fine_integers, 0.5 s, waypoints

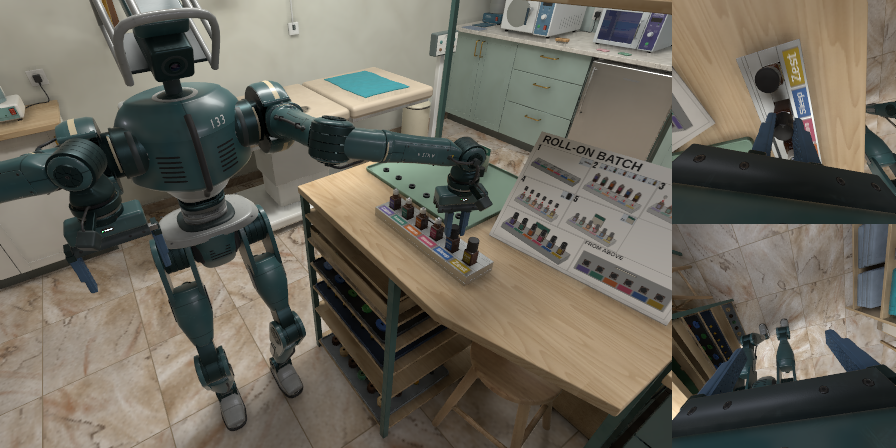R 366 -199 232, 0 0 -100, 0 -100 0, 110. L 471 496 93, 1 1 -100, -46 -89 -1, 24. Base. Camera 981 -122 685, -70 39 -60, 51 86 -4
36592,-19914,23187,-31413,3,5,11000,47109,49589,9255,-30423,7328,-50,2382,0,0,0

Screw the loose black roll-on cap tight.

36573,-19937,23183,-31413,-1,9,11000,47122,49602,9257,-30389,7429,-38,0,-3,-1,0
